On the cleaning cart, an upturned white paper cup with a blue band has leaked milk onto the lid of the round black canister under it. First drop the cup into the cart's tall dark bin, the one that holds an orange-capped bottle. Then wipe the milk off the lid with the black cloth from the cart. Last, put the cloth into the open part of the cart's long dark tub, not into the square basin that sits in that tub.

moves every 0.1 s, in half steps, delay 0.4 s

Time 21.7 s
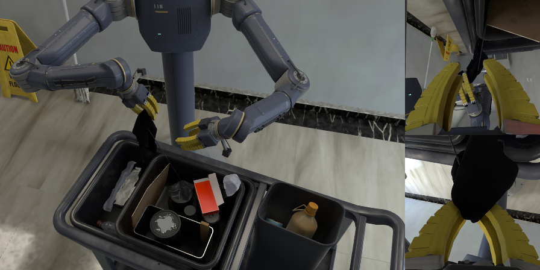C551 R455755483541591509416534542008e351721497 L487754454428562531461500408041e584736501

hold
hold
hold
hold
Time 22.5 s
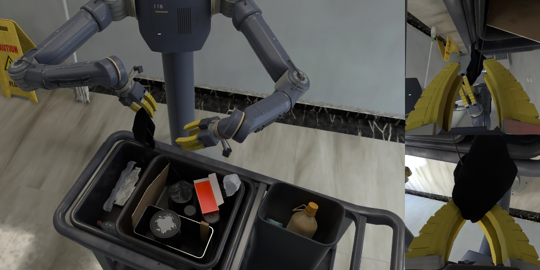C551 R455753483544589509417536542008e348722500 L487754454428562531461500408041e584736501

L480508499498508500500
L458516498498518500497
L436524497498526498500
L428528498498530498500
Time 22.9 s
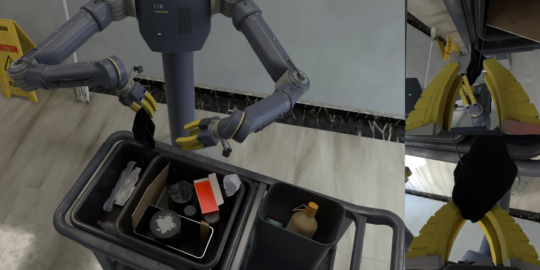C551 R455753483544589509417536542008e348722500 L487754454428562531461500408041e584736501

L429530503498530498500
L438530508498528498491
L448530513498516498500
L455534518498504498493
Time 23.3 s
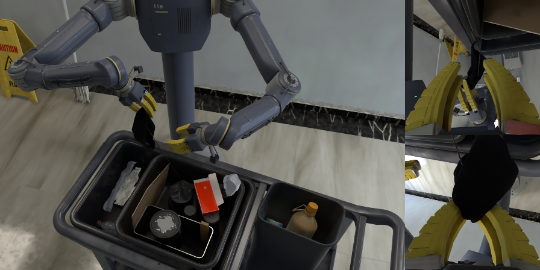C551 R455753483544590509417536542008e348722500 L477758454433562541448500415041e575735496

L465532520
L473526519
L487514510
hold
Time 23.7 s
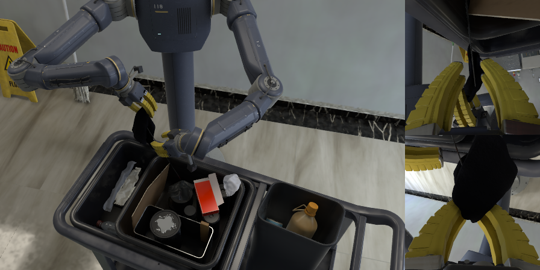C551 R454753483544589509417536542008e348722500 L464765456441564550435500424029e558733489

L500500500
hold
hold
L502500500
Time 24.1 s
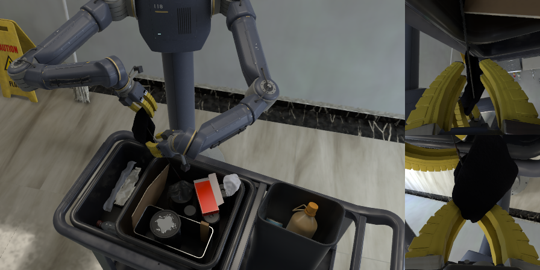C551 R455753483544589509417536542008e348722500 L459769459441564550435500424027e555737490

L504500499500500500473
L504500499
hold
hold
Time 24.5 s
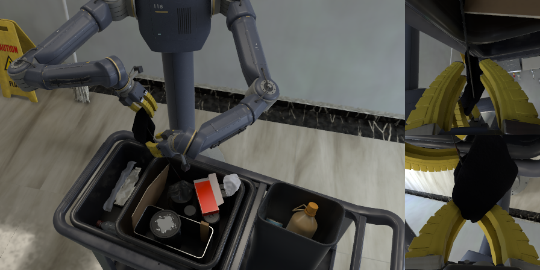C551 R455753483544589509417536542008e348722500 L459769459441564550435500424027e555737490

hold
hold
hold
hold
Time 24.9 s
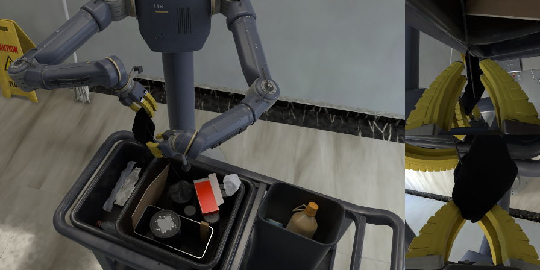C551 R455753483544589509417536542008e348722500 L460769459441564550435500424026e556737490

hold
hold
hold
hold
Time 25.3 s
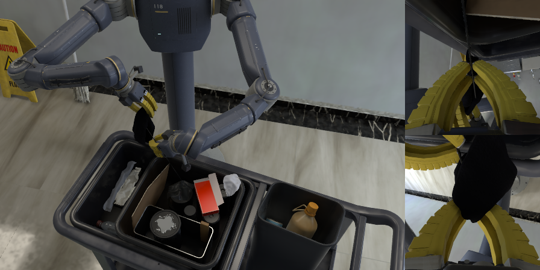C551 R455753483544589509417536542008e348722500 L460769459441564550435500424002e556737490

hold
hold
hold
R500484488 L516498484505500505500
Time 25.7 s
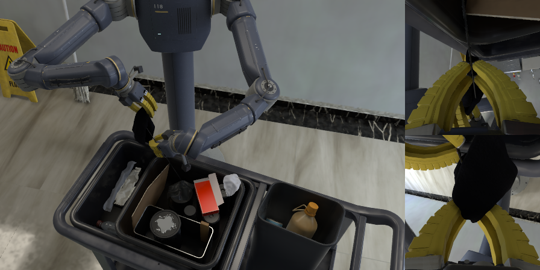C551 R455753483544589509417536542008e348722500 L460769459441564550435500424002e556737490

R501466474 L531498468511500510500
R502458468 L540498459514498514500
R502458470 L540500459514498514500
R500458470500500500500 L537500463513498512500
